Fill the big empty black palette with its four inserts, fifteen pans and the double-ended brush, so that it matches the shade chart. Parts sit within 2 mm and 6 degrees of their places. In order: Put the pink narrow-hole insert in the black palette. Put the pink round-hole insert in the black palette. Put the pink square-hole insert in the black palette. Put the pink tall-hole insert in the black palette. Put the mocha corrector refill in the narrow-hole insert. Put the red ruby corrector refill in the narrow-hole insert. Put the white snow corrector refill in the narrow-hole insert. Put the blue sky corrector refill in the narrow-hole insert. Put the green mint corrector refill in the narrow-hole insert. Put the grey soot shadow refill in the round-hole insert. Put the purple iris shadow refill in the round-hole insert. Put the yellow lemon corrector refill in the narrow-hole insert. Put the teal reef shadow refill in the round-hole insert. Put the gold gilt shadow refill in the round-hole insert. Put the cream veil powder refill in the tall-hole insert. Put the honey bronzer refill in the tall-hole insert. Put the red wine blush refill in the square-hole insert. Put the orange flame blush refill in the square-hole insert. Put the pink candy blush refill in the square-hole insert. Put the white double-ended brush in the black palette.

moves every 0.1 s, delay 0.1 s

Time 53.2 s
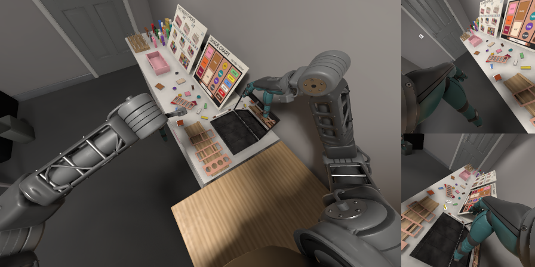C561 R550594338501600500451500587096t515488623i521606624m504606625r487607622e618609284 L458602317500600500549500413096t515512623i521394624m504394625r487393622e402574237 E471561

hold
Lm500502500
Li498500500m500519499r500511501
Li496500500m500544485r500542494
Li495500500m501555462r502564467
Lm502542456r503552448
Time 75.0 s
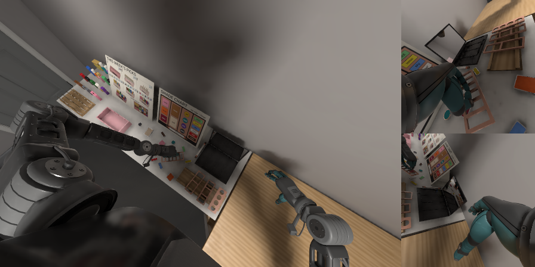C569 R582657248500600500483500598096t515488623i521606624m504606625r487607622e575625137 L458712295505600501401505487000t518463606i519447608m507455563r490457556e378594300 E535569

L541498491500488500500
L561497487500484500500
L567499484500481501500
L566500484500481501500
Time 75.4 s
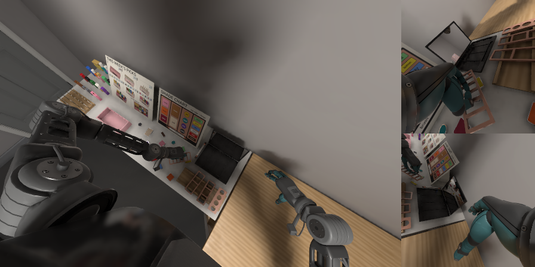C569 R582657248500600500483500598096t515488623i521606624m504606625r487607622e575625137 L475711291505600501405505470000t518463606i519447608m507455563r490457556e389604303 E535569

L567500485500481501500
L559500488500483501500
L541500491500488500500e531529491
L526500494500493499500e508528474
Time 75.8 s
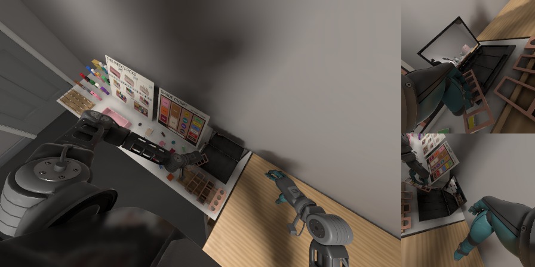C569 R583657248500600500483500598096t515488623i521606624m504606625r487607622e575625137 L502712286503600502416504446000t518463606i519447608m507455563r490457556e406619302 E535569

L517501497501495500500e493531459
L515502497500495500500e495528460
L515502498501495500500e504520474
L516501498501495500500e512514486
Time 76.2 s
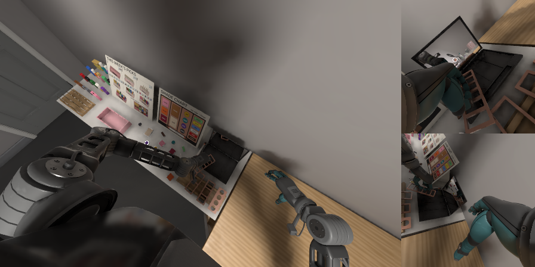C569 R582657248500600500483500598096t515488623i521606624m504606625r487607622e575625137 L508712284503600502420504440000t518463606i519447608m507455563r490457556e405630289 E535569

L518500496500495500500
L529502494500491500500
L548503491500486500500
L560505486500484500500
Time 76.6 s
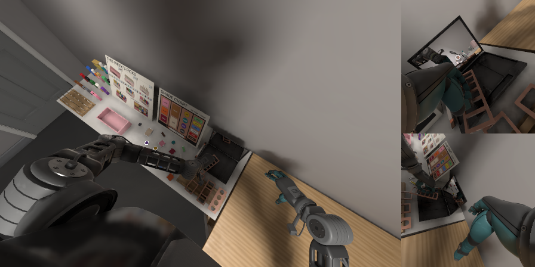C569 R582657248500600500482500598096t515488623i521606624m504606625r487607622e575625137 L517713283502600503426503433000t518463606i519447608m507455563r490457556e416637283 E535569

L560505487500484500500e561524462
L548507490501486501500e553517460
L539507490500488500500
L528506494501491500500
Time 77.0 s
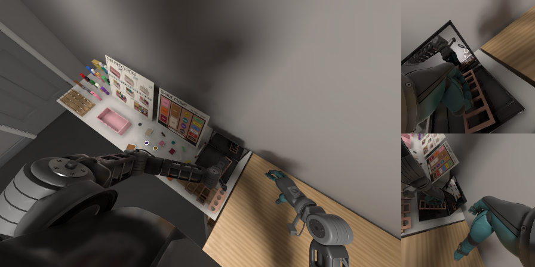C569 R582657247500600500482500598096t515488623i521606624m504606625r487607622e575625137 L538716278501600503441503419000t518463606i519447608m507455563r490457556e438644269 E535569

L519504497501494500500
L510503498
hold
hold
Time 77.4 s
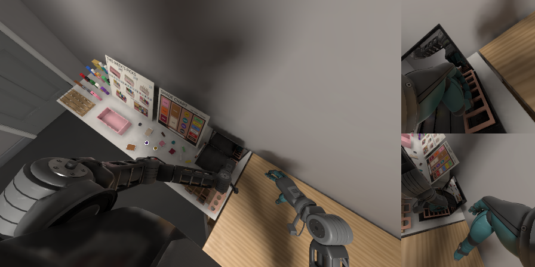C569 R582657248500600500483500598096t515488623i521606624m504606625r487607622e575625137 L546717276501600504447504415000t518463606i519447608m507455563r490457556e445644266 E535569

hold
hold
L498501501499499500500
L497503501498499500500
L497506501
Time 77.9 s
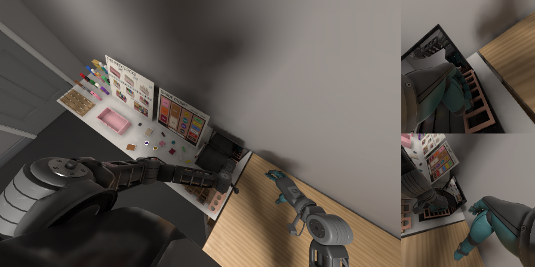C569 R582657248500600500483500598096t515488623i521606624m504606625r487607622e575625137 L545718276501600503448503415000t518463606i519447608m507455563r490457556e444644266 E535569

L499508501
L500507501
L501505500
L501503501
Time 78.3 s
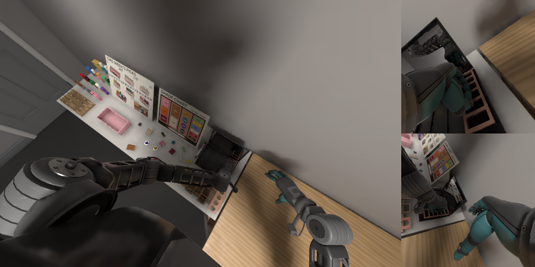C569 R582657248500600500483500598096t515488623i521606624m504606625r487607622e575625137 L545720277501600502448502415000t518463606i519447608m507455563r490457556e445644265 E535569

L502502502
L501501502501500499500
L501502500502500498500
L501502499
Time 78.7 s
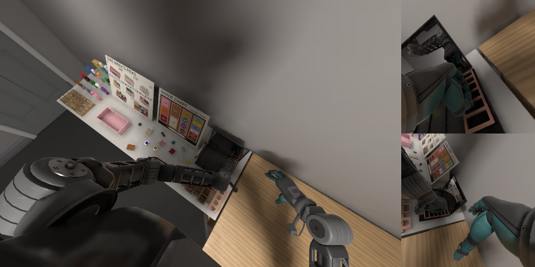C569 R582657248500600500482500598096t515488623i521606624m504606625r487607622e575625137 L545721277502600503448504415000t518463606i519447608m507455563r490457556e445644265 E535569

L503502498501500499500
L502502499499500497500
L500502500497500495500t501495498i500503498
L499501501497500496500t500498499i500501499
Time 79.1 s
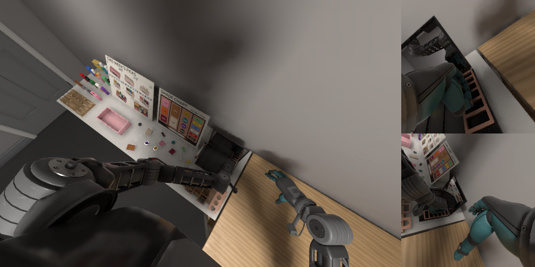C569 R582657248500600500482500598096t515488623i521606624m504606625r487607622e575625137 L546722277505600503448505415000t518463606i519447608m507455563r490457556e444644265 E535569

Lt500501500i500499500
Lt500504500i500497500
Li500496500
Lt500501500i499495500m500501503r500501503
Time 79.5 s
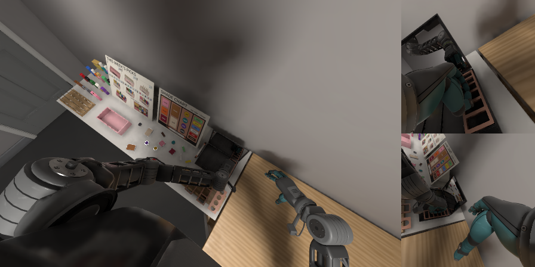C569 R582657248500600500482500598096t515488623i521606624m504606625r487607622e575625137 L546722277507600501448505415001t518466606i519444608m507455563r490457556e444644265 E535569

L500499500m500501506r500501505
L500493500m500500507r500501505
L500487500m500500506r500501506
L499489500t500500501m500500502r500501505
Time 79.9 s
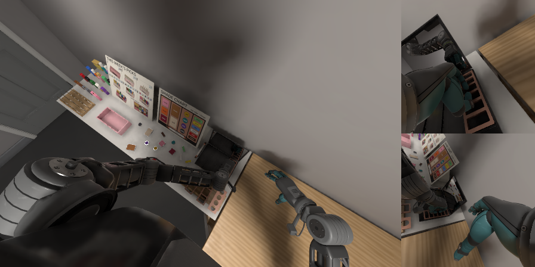C569 R582657248500600500482500598096t515488623i521606624m504606625r487607622e575625137 L546720277507600501448505415002t517465606i518441608m507456570r490459562e443644266 E535569

L500495500m500500502r500501504
Lm500500502
hold
Lm500500502
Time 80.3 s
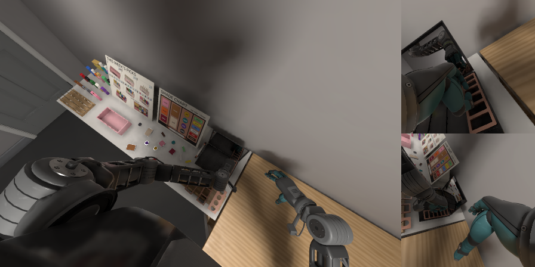C569 R582657248500600500483500598096t515488623i521606624m504606625r487607622e575625137 L546719277507600501448505415002t518465607i518441608m507456572r490460565e442644266 E535569

L497497494t500502500i500499500m500500502r500500501
L493492485
L487489472500501501500
L483488460500501502500e485503489
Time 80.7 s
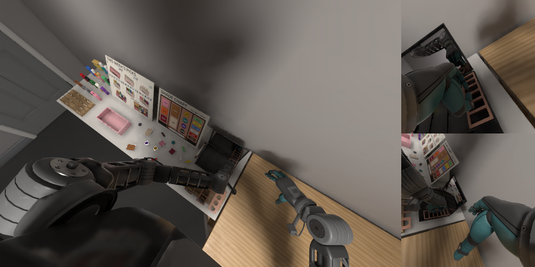C569 R582657248500600500482500598096t515488623i521606624m504606625r487607622e575625137 L543716271507600501448505415004t517467607i518440608m507456574r490460566e439645264 E535569

L479490452500501503500
L478493449500501503500
L477497448499502503500
L478500449499502502500
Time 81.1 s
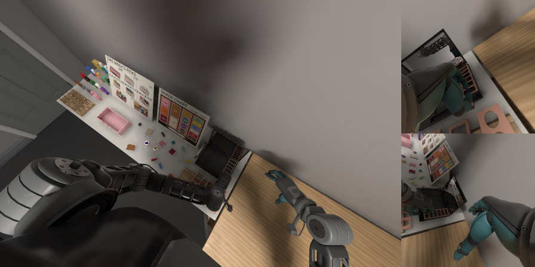C569 R582657248500600500482500598096t515488623i521606624m504606625r487607622e575625137 L533713249503600500446502416004t517467607i518439608m507456574r490460566e433646257 E535569

L479503452499501502500
L482506458500501502500e494501482
L486507468500501502500e498500487
L491508479e499500492
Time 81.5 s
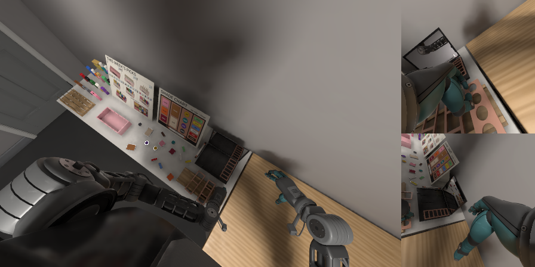C569 R582657248500600500482500598096t515488623i521606624m504606625r487607622e575625137 L526715234501600500445501417004t517467607i518439608m507456574r490460566e430647249 E535569

L495506487
L498503495
hold
L500500500
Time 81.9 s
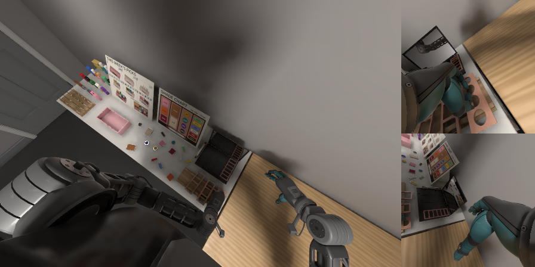C569 R582657248500600500482500598096t515488623i521606624m504606625r487607622e575625137 L525716232501600500445500417004t517467607i518439608m507456574r490460566e430647248 E535569

hold
L500501500
L500505500
L499509499500501501500
L500510499
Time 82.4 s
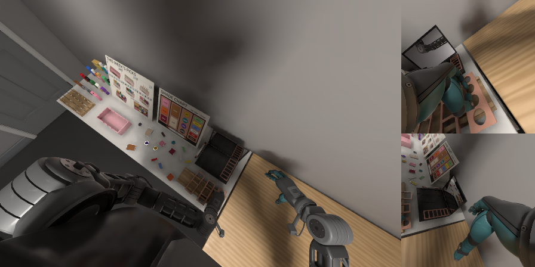C569 R582657248500600500482500598096t515488623i521606624m504606625r487607622e575625137 L525718231500600500444500417004t517467607i518439608m507456574r490460566e431647247 E535569

L500509499
L500507500
L500505500t500495500i500505500
L500503500
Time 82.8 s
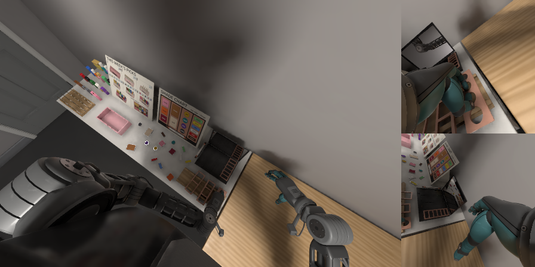C569 R582657248500600500482500598096t515488623i521606624m504606625r487607622e575625137 L525721231500600500444500417003t517466607i518440608m507456574r490460566e431647247 E535569

Li501505500
Li501505500
Lt500499500i500501500
Lt500498500
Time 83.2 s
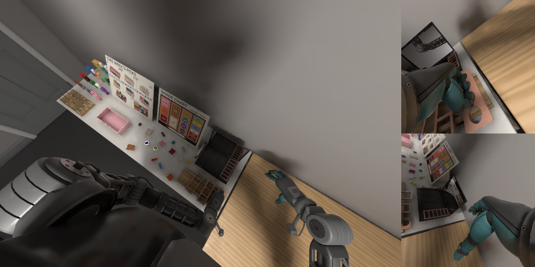C569 R582657248500600500483500598096t515488623i521606624m504606625r487607622e575625137 L525721231500600500444500417000t517462607i519445608m507456574r490460566e431647247 E535569

Lt500501498i500502498r500500499
Lt501499497i501505497m500500497r500500497
L500500501t501498497i501506497
L500494500m500500497r500500497
L500488500t500495498m500500497r500500497
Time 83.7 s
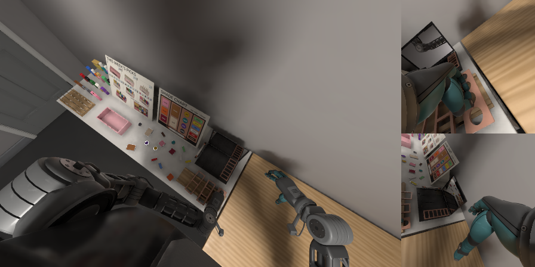C569 R582657248500600500482500598096t515488623i521606624m504606625r487607622e575625137 L525720231500600500444500417000t518464605i519447607m507456571r490460563e431647247 E535569

L500483500m500500497
L500482503m500500497r500500497
L502484514499499499500i501505498m500500497r500499497
L504487529
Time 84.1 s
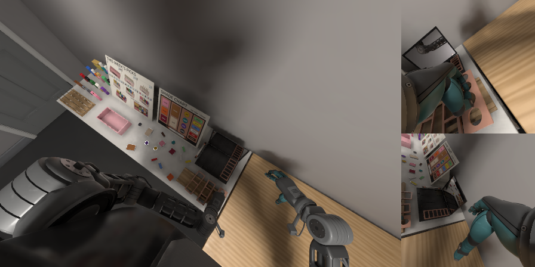C569 R582657247500600500482500598096t515488623i521606624m504606625r487607622e575625137 L526713234500600499444500417000t517463606i519447608m507456567r490459559e429647248 E535569

L507492548499498499500m500500497r500499497e496499526
L509495561498497499500e498498532
L510499569498497499500t501494498i501505497m500500497r500499498
L510503568498497498500e498497520
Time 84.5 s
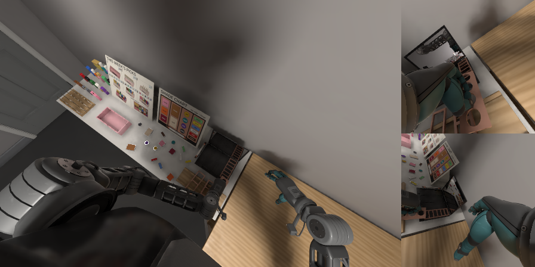C569 R582657248500600500483500598096t515488623i521606624m504606625r487607622e575625137 L529711255501600497447498415000t517463606i519447608m507456564r490458557e428646259 E535569

L509507562498498498500e500497513
L508509554498498499500m500499499r500499499e502499507
L507510546499498499500e505500503
L506510535499498499500e506500502
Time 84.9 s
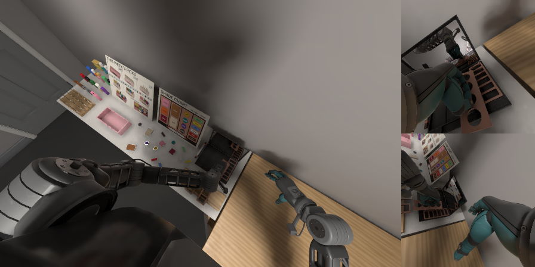C569 R582657248500600500483500598096t515488623i521606624m504606625r487607622e575625137 L533715279503600494450497414000t517463606i519447608m507455562r490457555e429645263 E535569

L503510523
L502507515500499499500
L501504506
L500501502
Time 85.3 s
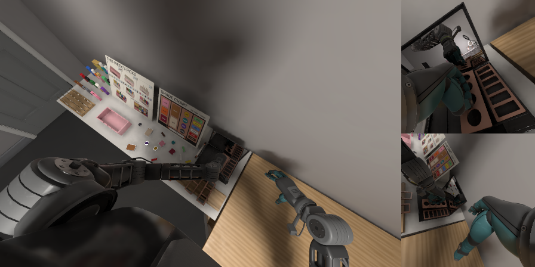C569 R582657248500600500482500598096t515488623i521606624m504606625r487607622e575625137 L533718284504600494451497413000t517463606i519447608m507455562r490457555e431645264 E535569

hold
hold
hold
L499501500496499493500
L498503500493497487500
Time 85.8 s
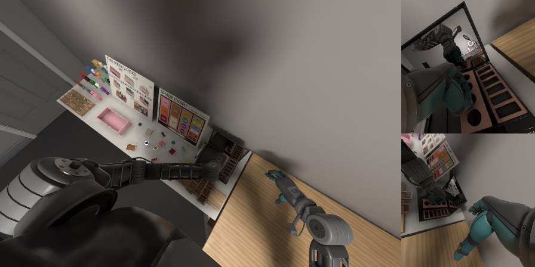C569 R582657248500600500483500598096t515488623i521606624m504606625r487607622e575625137 L534718284507599492451497413000t517463606i519447608m507455562r490457555e429645265 E535569

L496506500494498489500
L499507498497499495500
L501507500
L501506501
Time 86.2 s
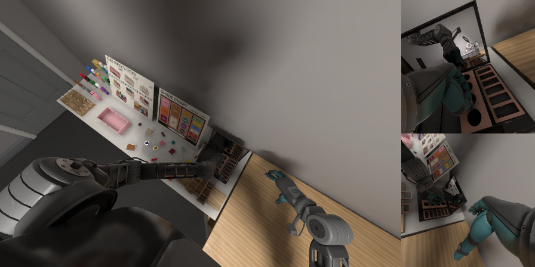C569 R582657248500600500483500598096t515488623i521606624m504606625r487607622e575625137 L533721284517598487453497412000t517463606i519447608m507455562r490457555e426645264 E535569

L501504502
L502501502
L501501501501500499500
L500502500502500499500
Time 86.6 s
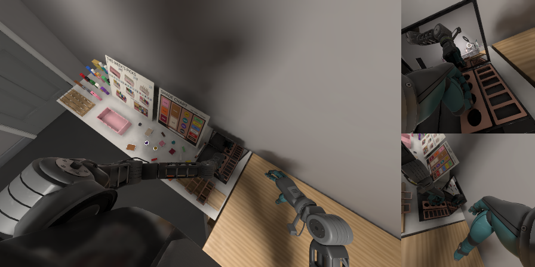C569 R582657248500600500482500598096t515488623i521606624m504606625r487607622e575625137 L534722284518598488453498412000t517463606i519447608m507455562r490457555e427645264 E535569

L501503499502500499500
L503502498501500499500
L502502499498500497500
L500502500497500495500t501496498
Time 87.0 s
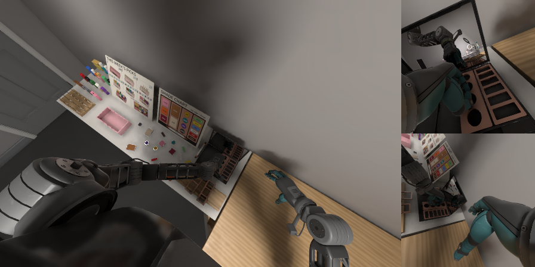C569 R582657248500600500482500598096t515488623i521606624m504606625r487607622e575625137 L534723284519597489453499412000t517463606i519447608m507455562r490457555e427645263 E535569

L499501500497500496500t500499499i500502499
L499501500499500498500t500501500i500499500
L500500500t500503500i500496500
Lt500506500i499494500
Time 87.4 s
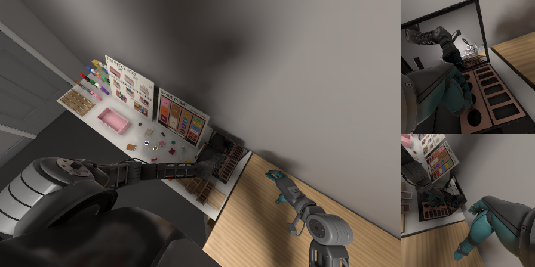C569 R582657248500600500482500598096t515488623i521606624m504606625r487607622e575625137 L534723284523596486453499412000t517465606i519445608m507455562r490457555e426645264 E535569

L500500500t500503500i499493500m500501505r500502504
Lm500501506r500503506
Li499496500m499499507r500502508
L500499500i499497500m499500506
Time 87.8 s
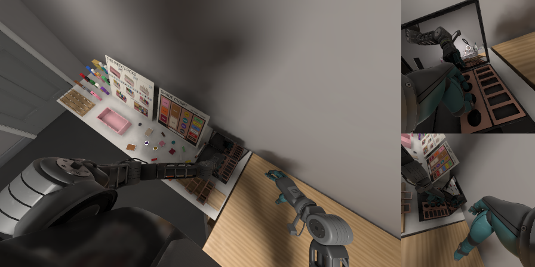C569 R582657248500600500482500598096t515488623i521606624m504606625r487607622e575625137 L534723284523596486453499412005t517467606i518439608m506456569r490459562e426645263 E535569

L500493500m500500505r500500504
L500487500m500500502r500500503
L499488500i500501500m500500502
Li500502500
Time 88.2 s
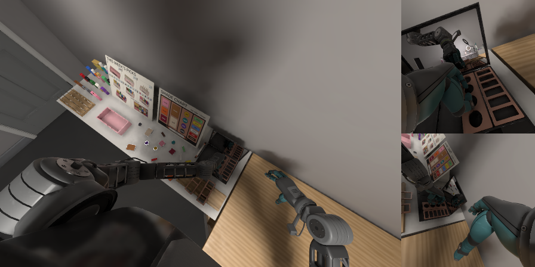C569 R582657248500600500482500598096t515488623i521606624m504606625r487607622e575625137 L534719284523596486453499412006t517467606i518437608m506456572r490459566e424644264 E535569

hold
Lm500500501
L501500500
L498497494
L492492485501501502500
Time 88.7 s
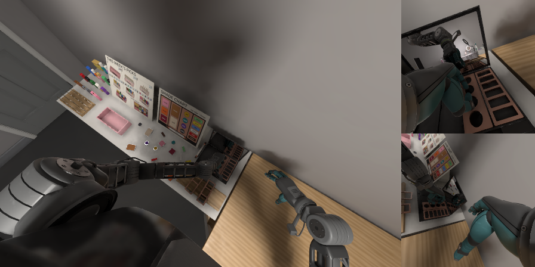C569 R582657248500600500483500598096t515488623i521606624m504606625r487607622e575625137 L534719284523596486453499412005t517467606i518439608m506456574r490459566e424644264 E535569

L482489471503502504500
L475488459504503506500
L471490450504503507500
L470493447505503508500
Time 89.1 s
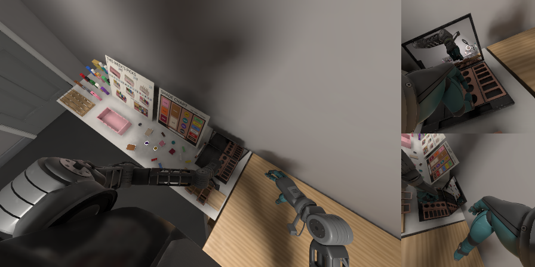C569 R582657248500600500482500598096t515488623i521606624m504606625r487607622e575625137 L525714269516598490450499414005t517467606i518439608m506456574r490459566e416644258 E535569

L469497447505503508500
L469500446505503508500
L471503450504503507500
L476505456504503506500
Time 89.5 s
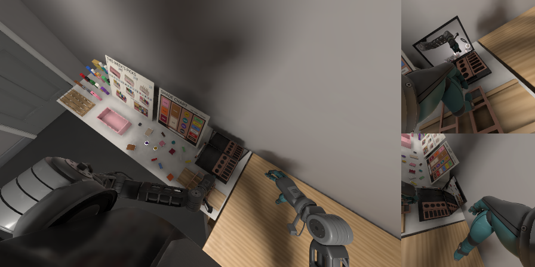C569 R582657248500600500482500598096t515488623i521606624m504606625r487607622e575625137 L512713248505600496446500416005t517467606i518439608m506456574r490459566e409643248 E535569

L481507467503502505500
L487508477502501504500
L493506487
L497503495
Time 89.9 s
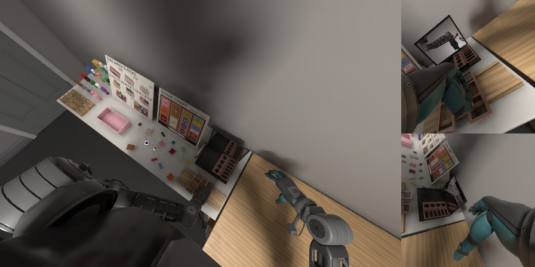C569 R582657248500600500482500598096t515488623i521606624m504606625r487607622e575625137 L506716238500600500444500417005t517467606i518439608m506456574r490459566e408642243 E535569

hold
hold
hold
L500508499501501500500
L500514499
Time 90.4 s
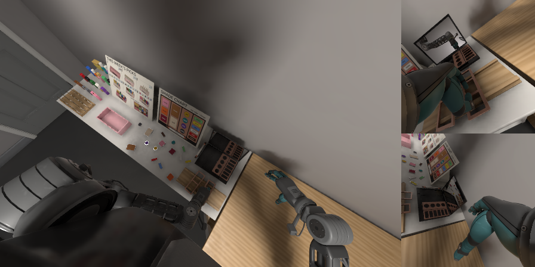C569 R582657248500600500482500598096t515488623i521606624m504606625r487607622e575625137 L506716238500600499444500417005t517467606i518439608m506456574r490459566e408642243 E535569

L500514499
L500508500
hold
hold
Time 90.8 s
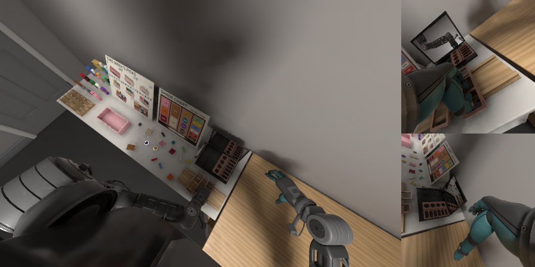C569 R582657248500600500482500598096t515488623i521606624m504606625r487607622e575625137 L506721237500600500444500417005t517467606i518439608m506456574r490459566e409643243 E535569

hold
Lt500496500i501505500
hold
Li501506500
Lt500498500i500506500
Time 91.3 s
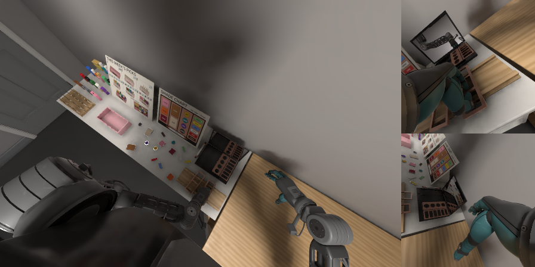C569 R582657248500600500482500598096t515488623i521606624m504606625r487607622e575625137 L506721237500600500444500417000t517464606i519443608m506456574r490459566e409643243 E535569

Li500505499
Lt500503500i500501499
Lt501500498i501502497m500500499r500500499
Lt501497497i501504497m500500497r500500497
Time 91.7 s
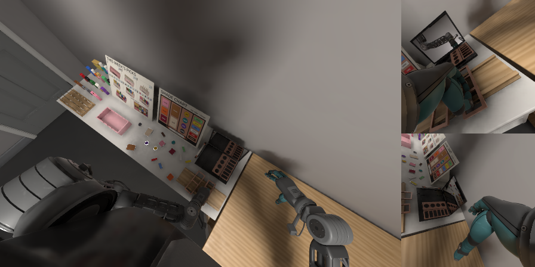C569 R582657248500600500482500598096t515488623i521606624m504606625r487607622e575625137 L506721237500600500444500417000t517465607i519446608m506456574r490459566e409643243 E535569

L500497500i501505497
L500491500t500496498m500500497r500500497
L499486500m500500497r500500497
L500482500i501505498m500500497
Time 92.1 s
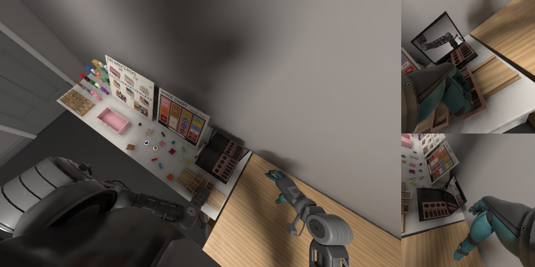C569 R582657248500600500482500598096t515488623i521606624m504606625r487607622e575625137 L506718237500600500444500417000t517464605i519447607m506456570r490459562e408642243 E535569

L500483506499500499500t501495499m500500497r500500497
L501485518499499498500m500500497r500499497
L500490534499498496500
L500493548498498494500t501495498i501506497m500500497r500499497
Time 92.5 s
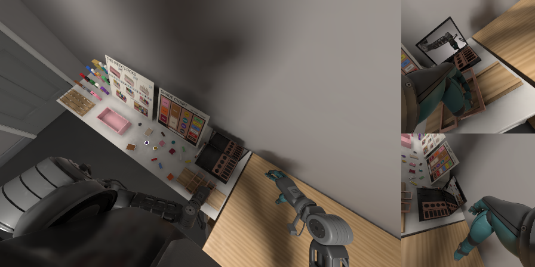C569 R582657248500600500482500598096t515488623i521606624m504606625r487607622e575625137 L506712244503600499445501417000t518464606i520447608m506456566r490458559e405641246 E535569

L500496556497498493500
L500498560497497493500
L501501560497497493500t500494497i500506496m500499498r500499499
L501504559497497493500
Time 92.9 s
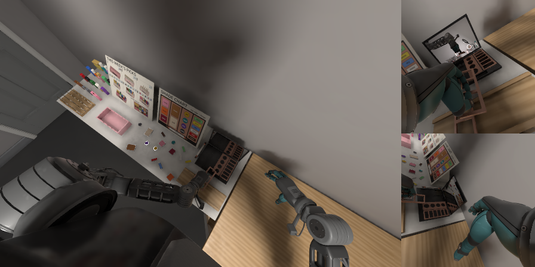C569 R582657248500600500482500598096t515488623i521606624m504606625r487607622e575625137 L506711264511599496448502415000t518464606i520448608m506456564r490458556e400639258 E535569

L500507557498497493500
L500508551498497494500
L500509543498498495500
L501509535498498496500
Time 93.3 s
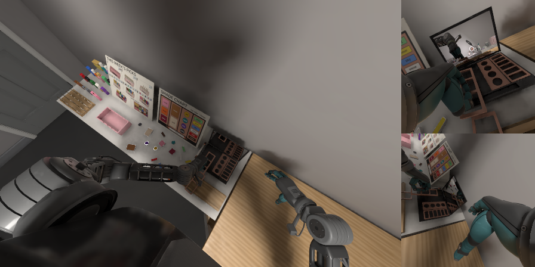C569 R582657248500600500483500598096t515488623i521606624m504606625r487607622e575625137 L507714287521598492451504413000t517464606i519448608m506455563r490457556e399636268 E535569

L500509524499499497500
L500507516499499497500
L499505508
L500502504
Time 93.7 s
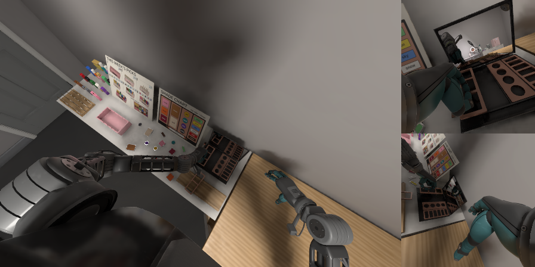C569 R582657248500600500482500598096t515488623i521606624m504606625r487607622e575625137 L507717295524597491453504412000t517464606i519448608m506455563r490457556e400636271 E535569

hold
hold
hold
L499501500497500496500
